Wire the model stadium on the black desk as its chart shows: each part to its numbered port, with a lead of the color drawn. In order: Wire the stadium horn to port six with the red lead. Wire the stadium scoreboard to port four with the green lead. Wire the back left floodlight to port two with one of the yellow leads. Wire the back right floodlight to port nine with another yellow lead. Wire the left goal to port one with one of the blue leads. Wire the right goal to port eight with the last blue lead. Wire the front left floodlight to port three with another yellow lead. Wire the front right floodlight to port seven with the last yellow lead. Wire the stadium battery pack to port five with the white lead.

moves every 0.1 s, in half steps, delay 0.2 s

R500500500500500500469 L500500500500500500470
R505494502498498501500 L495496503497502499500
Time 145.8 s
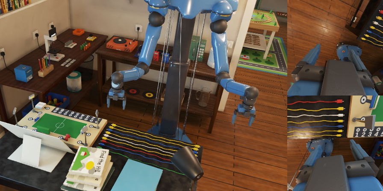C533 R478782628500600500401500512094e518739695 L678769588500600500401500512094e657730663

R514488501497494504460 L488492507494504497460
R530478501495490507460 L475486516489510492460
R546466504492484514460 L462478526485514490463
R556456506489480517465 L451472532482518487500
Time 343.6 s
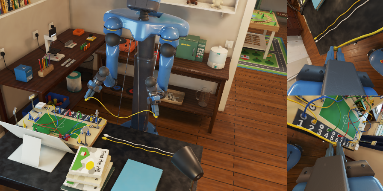C533 R416789662451580466426441469012e451797740 L541789624522580444456560567012e552797710

B500471500
B500479500
B500488500
hold
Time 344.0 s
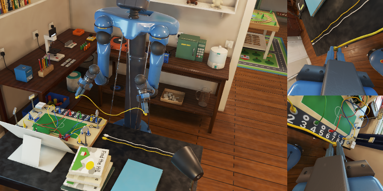C533 R401789666451580466426441469012e438797744 L526789628522580444456560567012e539797714

hold
hold
hold
hold
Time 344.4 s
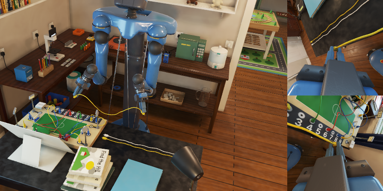C533 R400789666450580466426441469012e437797745 L525789629522580444456559567012e538797714

R484498503499502498500 L487496504499498502500
R471494507496504495500 L473494506496494507500
R451490511495506491500 L453492510491488513500
R433486512493508490500 L435488514489486520500
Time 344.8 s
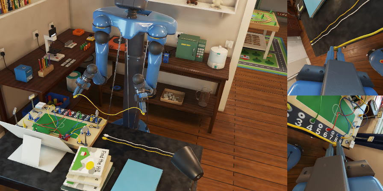C533 R398789667451580466425441470012e436797744 L523789629522580444454559566012e537797714

R419484516490510488500 L423486515489486524500
R415484517490510488500 L419486516487484525500
R415484516491510490500 L420486518487484527500
R417482515489512491500 L422486518490486528500
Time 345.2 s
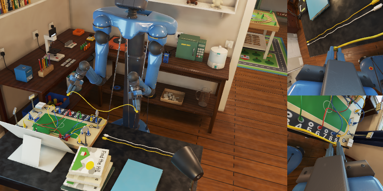C533 R383786670456582464418446478012e431796740 L509786632516578439439556555012e534796713

R417482517489512491500 L421486516492486528500
R417484517489510491500 L419486516492484530500
R417484517489510491500 L419486516494484529500
R415482516488512489500 L420486518496486528500
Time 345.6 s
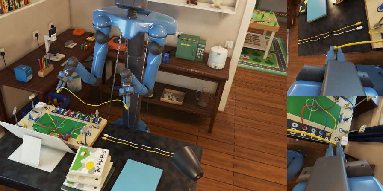C533 R364782673459582461413452489012e422794735 L491783636508575434422546543012e528796711

R415482516490512488500 L420486518497486530500
R419484514491512490500 L421486516499486530500
R425484506490512488500 L421486516501484529500
R433486493492510486500 L421486516502484529500
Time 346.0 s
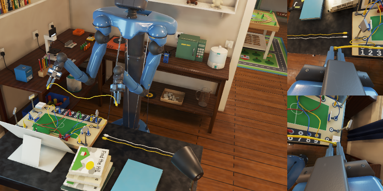C533 R345779677463583457409459500012e409790732 L473780640500574432409528531012e520794708

R452490467495508483500 L425486508504484526500
R469492440497510482500 L432488498505482524500
R483494424497510482500 L442490474506480521500
R489494416495508483500 L450494453510478518500
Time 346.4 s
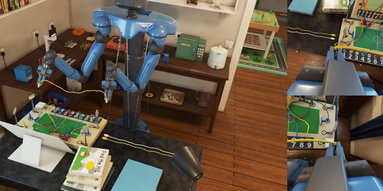C533 R333777672470584455405471509012e397783726 L456777642494574433402508519012e509790706

R490496413495510483500 L457496440513476515500
R494498418493510485500 L457498440514478510500
R507508429491510486500 L453512456513482502500
R524520442490510486500 L453530475513486496500
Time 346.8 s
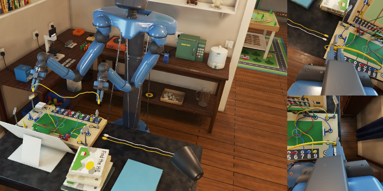C533 R330776654478586455403484517012e391775717 L445776632496579438400496501012e498782696

R542534458490510488500 L460552491511490495500
R551540474492510488500 L468570504509494495500
R545534484495508491500 L485582505505498496500
R530522489496504495500 L499588498
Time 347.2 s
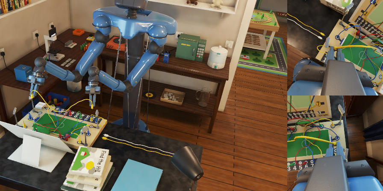C533 R336782642483585451403495525012e396778715 L435785627504584446400499490012e492777693

R515510495 L506588494
R504502499499500498500 L507584496
L505568496
L504548499
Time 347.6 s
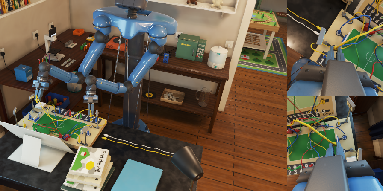C533 R341786640485585449404499528012e399780716 L435804626505585447401500490012e497782695

L502528499
L502516501
hold
L500502500
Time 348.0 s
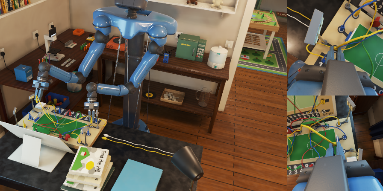C533 R341786640485585449404500528012e399780716 L435813626505585447401500490012e499783696

hold
hold
hold
hold
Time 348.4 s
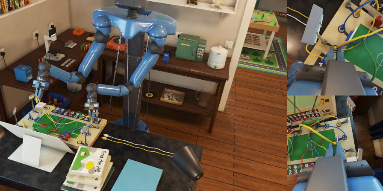C533 R341786640485585449404500528012e399780716 L435814626505585447401500490012e499783696

hold
hold
hold
hold
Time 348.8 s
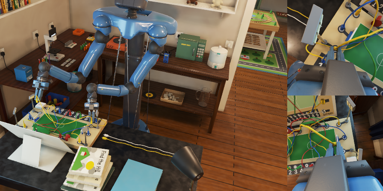C533 R341786640485585449404500528012e399780716 L435814626505585447401500490012e499783696

L499504502
L497508505
L497512505
L496512501
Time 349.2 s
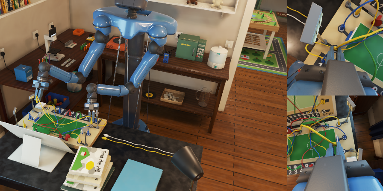C533 R341786640485585449404500528012e399780716 L435815626505585447401500490012e499783696

L499508496
L500504492
L502504487
L502502485
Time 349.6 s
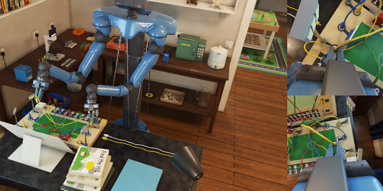C533 R341786640485585449404500528012e399780716 L435817626505585447401500490012e499783696

hold
L500498500
L500498508
L500500513
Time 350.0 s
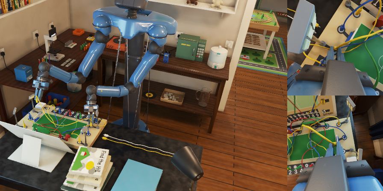C533 R341786640485585449404500528012e399780716 L435817624505585447401500490012e499783695

hold
L499500504
L501504502
L500512500
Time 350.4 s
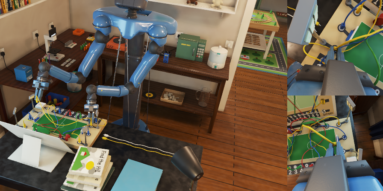C533 R341786640485585449404500528012e399780716 L435817625505585447401500490012e499783696

L500516500
L500520500
L500524500
L502528499
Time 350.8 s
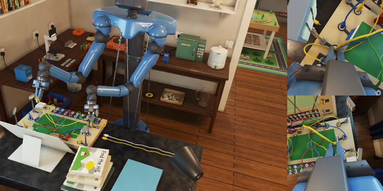C533 R341785641485585449404500528012e399780716 L435819626505584446401500490012e499783697

hold
L501526498
hold
hold
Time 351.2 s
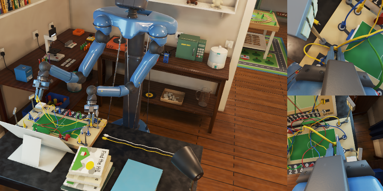C533 R342785641485585449404500528012e399780716 L435819626505584445401499490012e500783697

hold
L501528498
L501530498
hold
L502532499
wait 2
L501526498
L501520498
L502514499
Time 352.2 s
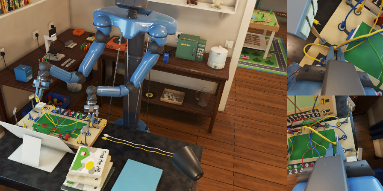C533 R342785641485585449404500528012e399780716 L435819626505583445401499489012e500784697

L502508499
L500502500
R500500500 L500498500
L500498500
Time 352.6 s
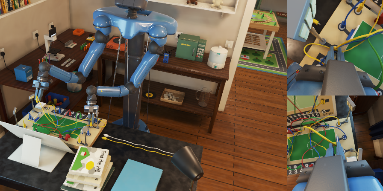C533 R341786640485585449404500528012e399780716 L435819626505584447401500490012e499783697

hold
hold
hold
L500492500
L500482500
